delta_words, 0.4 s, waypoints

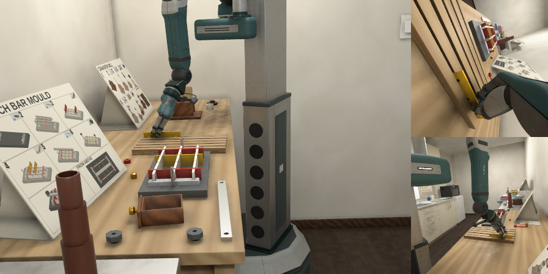R -193 375 1481, -48 88 4, -9 -1 -100, 0, tips 15 40 124, 21 53 125, 4 54 125. Base. Camera 412, -1 26 97, 100 5 0

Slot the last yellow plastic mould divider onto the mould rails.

R up 4 away 1 tipaway 0t502518493i499488495m500493497 B500500500
